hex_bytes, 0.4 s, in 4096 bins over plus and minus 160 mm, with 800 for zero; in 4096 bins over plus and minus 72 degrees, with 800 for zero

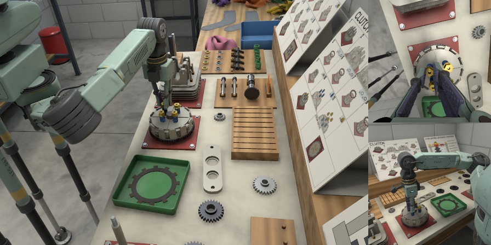R -121 574 867, 0 100 0, 94 0 -34, 16. Base. Camera 691, -6 61 79, 100 9 0

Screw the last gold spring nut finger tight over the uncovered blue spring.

7FA7FD7F67FD800D93FF2800800800
